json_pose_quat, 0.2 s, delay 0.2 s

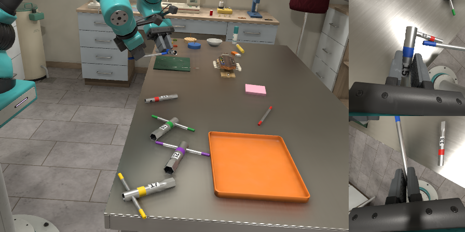R 590 139 162, 20 54 -82, 65 -70 -31, 7. L 660 270 151, 46 -50 -73, -74 -67 0, 18. Camera 847 -890 497, -10 88 -47, 99 15 6
{"right": {"position": [0.590, 0.139, 0.162], "rotation": [0.236, -0.902, -0.309, -0.189], "gripper": 0.007}, "left": {"position": [0.660, 0.270, 0.151], "rotation": [0.148, 0.852, -0.376, 0.333], "gripper": 0.018}}

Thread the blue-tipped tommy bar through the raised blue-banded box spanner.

{"right": {"position": [0.590, 0.139, 0.163], "rotation": [0.236, -0.901, -0.309, -0.190], "gripper": 0.000}, "left": {"position": [0.648, 0.263, 0.151], "gripper": 0.000}}
